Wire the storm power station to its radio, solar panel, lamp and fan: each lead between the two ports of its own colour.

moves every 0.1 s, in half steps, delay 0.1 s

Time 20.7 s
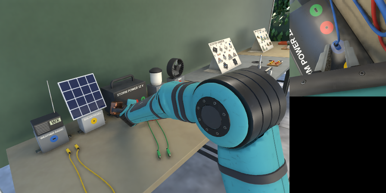C523 R469610484489528595474592470027

R501496499470502535500
R500494497472502531500
R500496497474502528500
R500496497477502525500
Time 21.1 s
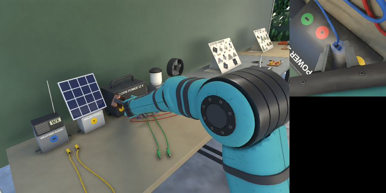C523 R470610484483542589456578455027

R500496497479502524500
R500496497482502521500
R500496497483500520500
R500496497483500520500
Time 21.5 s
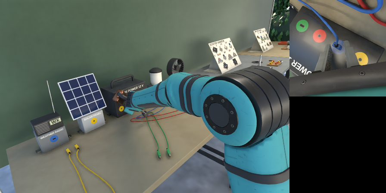C523 R470610484478550584446565447027

R501496499483502520500
R501496499482502521500
R500498497481502523500
R500496497478502526500
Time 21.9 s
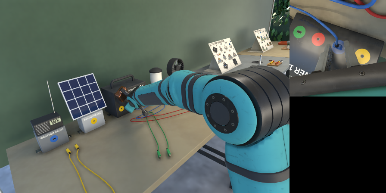C523 R470610484472556578438552441027

R500496497477502528500
R500496497474502531500
R500496497470502532500
R500496497469502534500
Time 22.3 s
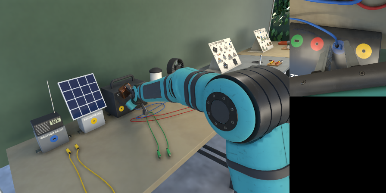C523 R470610484463561570430531436027

R500496497470502533500
R500496497476502530500
R499496499481500524500
R500496497490500515500
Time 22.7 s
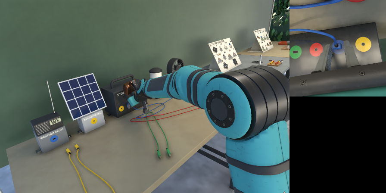C523 R470610484452564560425506434027

R501496499495500506500
hold
R500496497500500500473
hold
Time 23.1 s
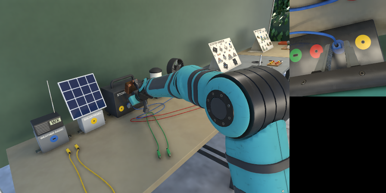C523 R470609484449564558425501434027

hold
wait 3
R500498497503500503500
R499500499509500508500
R496500502510500509500
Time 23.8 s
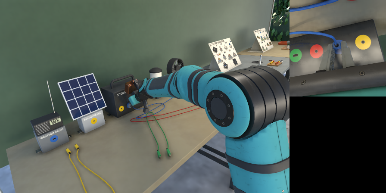C523 R470610484449563558425501434016

R495500503509500508500
R493500505
R492500506
R492500506
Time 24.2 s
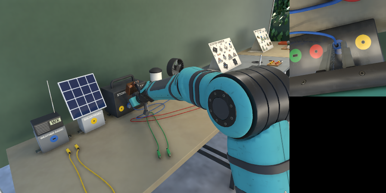C523 R469610484447558561425501434016

hold
hold
R498498499500500500500
R504496495498500499500
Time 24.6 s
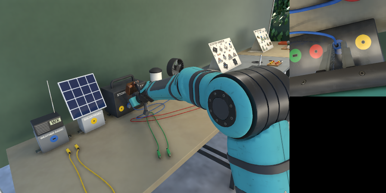C523 R469610484447558561425500434016

R505496494
hold
hold
R502496494500498500514
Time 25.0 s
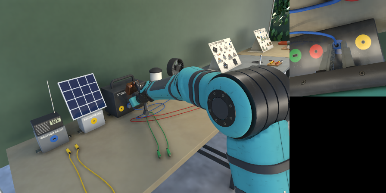C523 R469610484447559561425500434016

hold
R501496496
hold
hold
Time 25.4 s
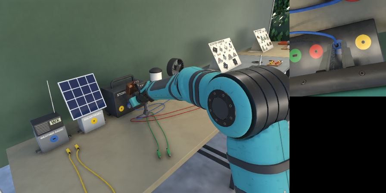C523 R469610484446559561425500434016

hold
hold
R500498500
hold
hold
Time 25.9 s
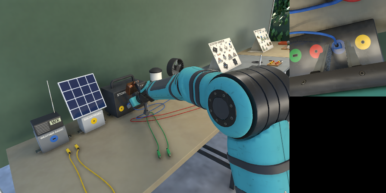C523 R470610484446559561425500433030

hold
R506478490
R509458481
R498434460499500499500
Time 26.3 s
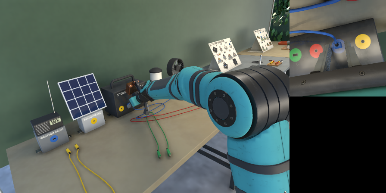C523 R470608484446559561425500433030

R481422443
R457422425497500497500
R443432414
R434450406497502497500
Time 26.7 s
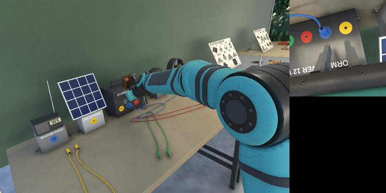C523 R466596474447560560425500434030

R428464401497500497500
R424476398497500497500
R423484397497500497500
R423490397497500497500
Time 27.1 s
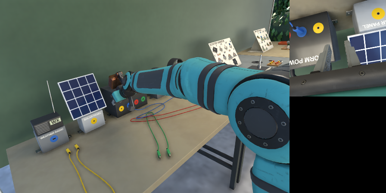C523 R453590457448562559425501434030

R424494396497500497500
R424500396496500499500
R423508396496498499500
R425518397495498496500
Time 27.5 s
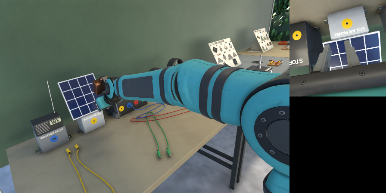C523 R439590439450564558425500434030

R425528400
R426542403495500496500
R430552407
R438560413496500499500
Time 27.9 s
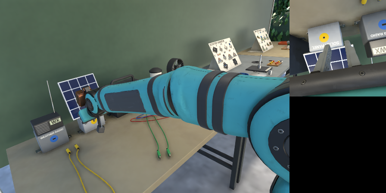C523 R426596422451566557425501434030

R444564422496500499500
R456558438
R467548455
R483528474498498499500
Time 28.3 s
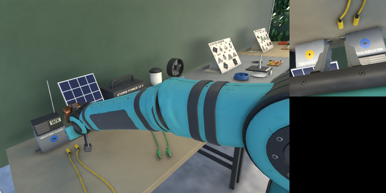C523 R416607410452568556425500434030

hold
hold
hold
R497508503
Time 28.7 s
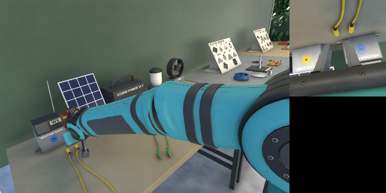C523 R415610407452568555425500434030

R493522507500502500500
R488538513500504500500
R485544517
R487542515
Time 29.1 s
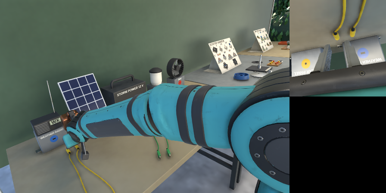C523 R413615409453568555424500435030

R491534511
R496518505
hold
hold
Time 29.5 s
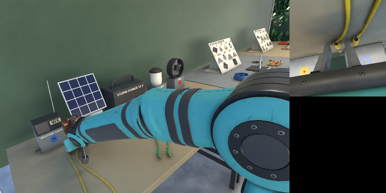C523 R412620411453568556424500435030

R501498498499500502470
hold
hold
hold
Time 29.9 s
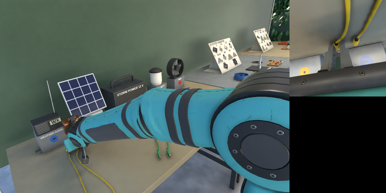C523 R412620411452568555424499435011

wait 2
R501478498
R507456501
R521430518
R538418538
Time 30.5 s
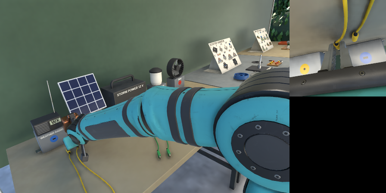C523 R412616411452569555424499435011

R554420559
R565434574501498498500
R572466585
R573498590501498498500
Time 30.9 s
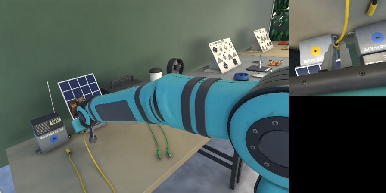C523 R422604422452569555424500435011

R561524585
R543532578502498501500
R515526561
R496516544
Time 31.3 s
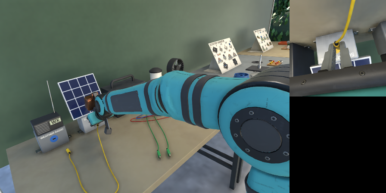C523 R431608437451569554425500433011

R487506523
hold
hold
hold
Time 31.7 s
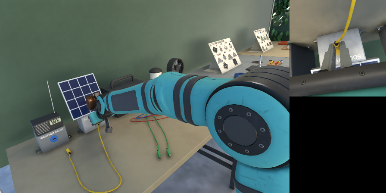C523 R430609442451568554425500433011

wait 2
R499498501
R495498506500500497500
R493498507
R492496509
R493496507
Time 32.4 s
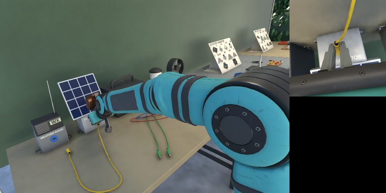C523 R429610443452569554425500433011

R493496507
R491498508501500501500
R491498508
R489498509
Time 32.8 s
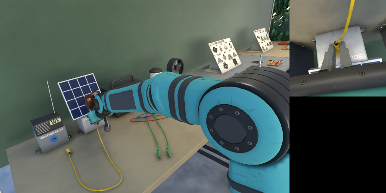C523 R427610444452569554425500433011

R488500511501500501500
R488500513
R488500513503500503500
R491500510
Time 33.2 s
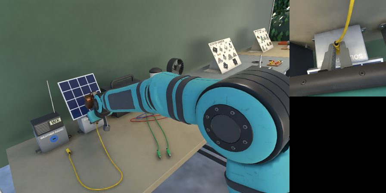C523 R426610445452569554425500434011

hold
hold
R497498500501500501500
R504498496
R505496494500500500500
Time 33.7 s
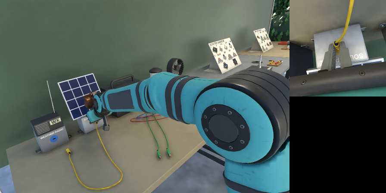C523 R426610446452569554425500434011

hold
hold
hold
R504496496500500500515
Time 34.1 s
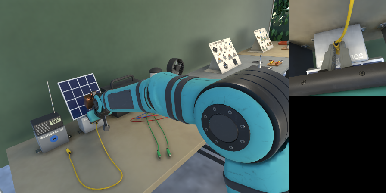C523 R426610446452569554425500433011

R503496497
hold
R499498499
hold
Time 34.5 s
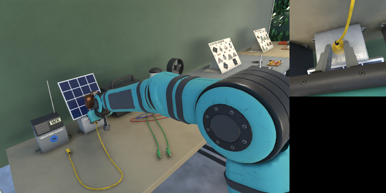C523 R427609446452569554425500434026

R499498499
hold
hold
R506476490
R509454478500500500505
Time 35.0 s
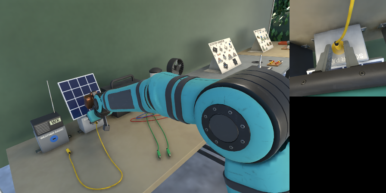C523 R426610446452569554425500434026

R498436448
R481434419500502500500
R460448395
R449470383
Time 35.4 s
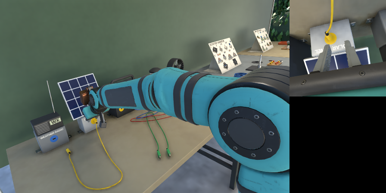C523 R425600436452569554425500434031

R444500382500502500500
R444524382502502501500
R447544388502502501500
R449554396
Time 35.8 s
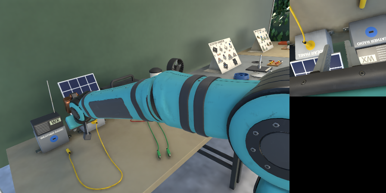C523 R415600416453569556424500435031

R459550415499502502500
R470540436
R485524462
R494510482
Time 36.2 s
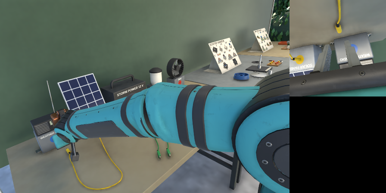C523 R408609402453568556423500436031

hold
hold
hold
R496508505
R492520509
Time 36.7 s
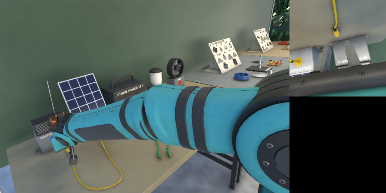C523 R408610401453569556423500436031

R486536517501498498500
R483544520
R486544517
R490532512
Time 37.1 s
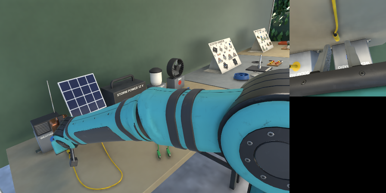C523 R405616403453569556424501435031

R498518506
R500506503
hold
R501498498502500501470
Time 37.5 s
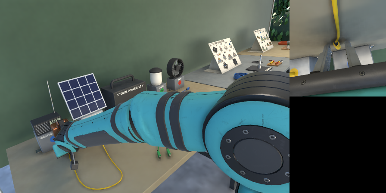C523 R404620405453569556424501435031

hold
hold
hold
hold
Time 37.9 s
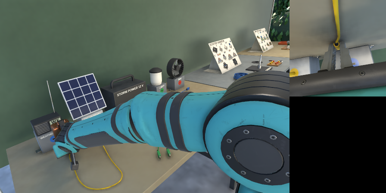C523 R404621405453568556424501435011

hold
hold
R500496500
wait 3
R504476498
R510452501
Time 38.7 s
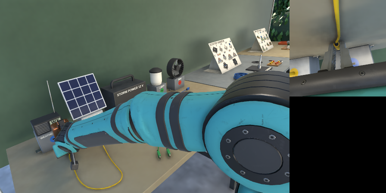C523 R404620405453568556424501435011

R522420514
R538402530
R552394547
R561398557
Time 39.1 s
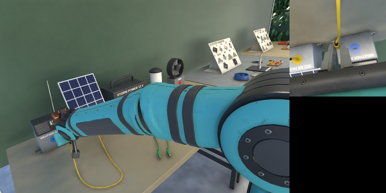C523 R408607408453568556424501435011

R574416571500498500500
R582434580
R589454587
R593466591500500500500
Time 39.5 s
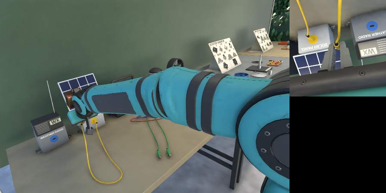C523 R421593421452568555425500434011

R596482594
R596490594
R596498594
R597506593
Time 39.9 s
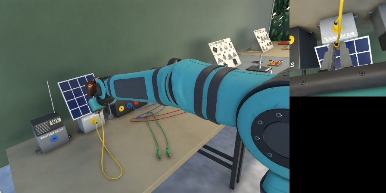C523 R437590438452569555425500434011

R595518591
R592530589500498500500
R586548583
R579564577
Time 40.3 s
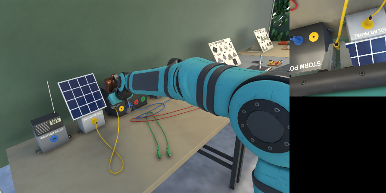C523 R454594454452569554425500434011

R564572570
R545570564
R517550553
R494530540
